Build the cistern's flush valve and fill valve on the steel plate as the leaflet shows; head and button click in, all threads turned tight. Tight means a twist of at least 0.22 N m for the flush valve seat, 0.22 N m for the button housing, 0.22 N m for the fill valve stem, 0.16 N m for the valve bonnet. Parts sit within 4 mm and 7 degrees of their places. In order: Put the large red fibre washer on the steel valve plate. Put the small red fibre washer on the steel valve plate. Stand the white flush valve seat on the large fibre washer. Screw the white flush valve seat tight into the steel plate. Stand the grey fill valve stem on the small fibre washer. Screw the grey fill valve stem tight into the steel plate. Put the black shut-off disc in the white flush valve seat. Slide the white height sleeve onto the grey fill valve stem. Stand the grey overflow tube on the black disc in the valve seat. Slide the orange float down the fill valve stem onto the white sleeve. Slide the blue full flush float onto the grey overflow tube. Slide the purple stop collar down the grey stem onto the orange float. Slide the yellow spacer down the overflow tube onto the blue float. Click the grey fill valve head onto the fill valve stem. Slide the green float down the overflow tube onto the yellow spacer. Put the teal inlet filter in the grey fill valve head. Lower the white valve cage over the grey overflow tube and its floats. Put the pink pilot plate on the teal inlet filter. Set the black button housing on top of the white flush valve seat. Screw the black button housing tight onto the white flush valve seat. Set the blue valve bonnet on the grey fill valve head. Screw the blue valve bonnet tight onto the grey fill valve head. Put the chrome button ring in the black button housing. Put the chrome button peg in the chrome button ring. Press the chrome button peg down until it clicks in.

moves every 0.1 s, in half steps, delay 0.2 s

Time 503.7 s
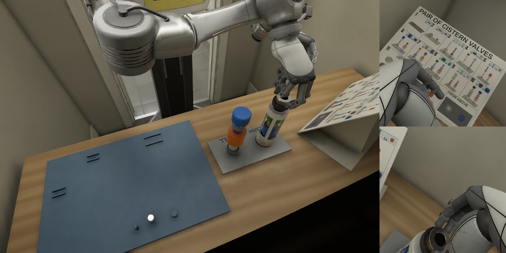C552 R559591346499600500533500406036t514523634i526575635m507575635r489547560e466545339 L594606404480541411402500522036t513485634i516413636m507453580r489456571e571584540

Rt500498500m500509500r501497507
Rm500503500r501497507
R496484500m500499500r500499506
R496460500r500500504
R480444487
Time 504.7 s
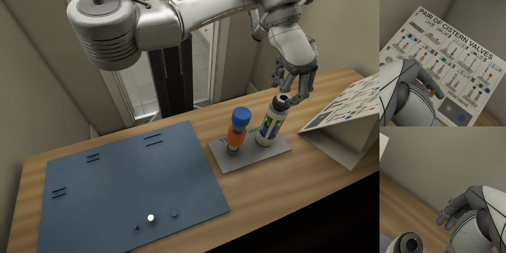C552 R548579337499600500534500406046t513520634i526581635m507582635r489543571e452538333 L594606404480541411402500522036t513485634i516413636m507453580r489456571e571584540

R397518430e382504486
R394528436
R392540444
R394552454
R396562458500502500500
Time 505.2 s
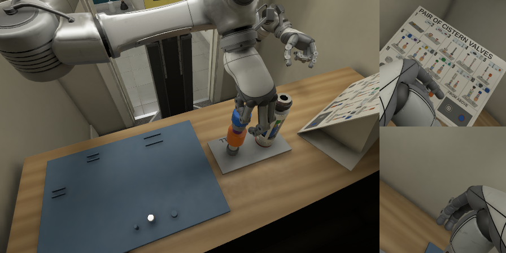C552 R522583318500600500535500406046t513520634i526581635m507582635r489543571e422540330 L594606404480541411402500522036t513485634i516413636m507453580r489456571e571584540

R397566460e401524522
R399566458500502500500e403518526
R400564452500502500500e409516531
R402558442e417516533
R404554434500502500500e427508531
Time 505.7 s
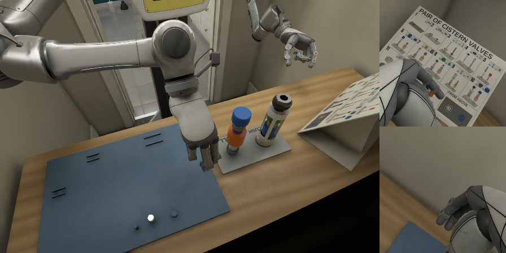C552 R499598308499600500534500406046t513520634i526581635m507582635r489543571e400546334 L594606403480541411402500522036t513485634i516413636m507453580r489456571e571584540

R409552431e439504528
R415552429e449506526
R426556435e465512521
R444560450e481520515
R463564469e494528512
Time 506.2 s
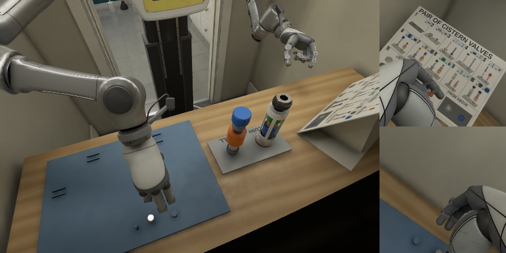C552 R473614289499600500533501406046t513520634i526581635m507582635r489543571e381548343 L594606403480541411402500522036t513485634i516413636m507453580r489456571e571584540

R481558483
R492542496
R500518502
hold
hold
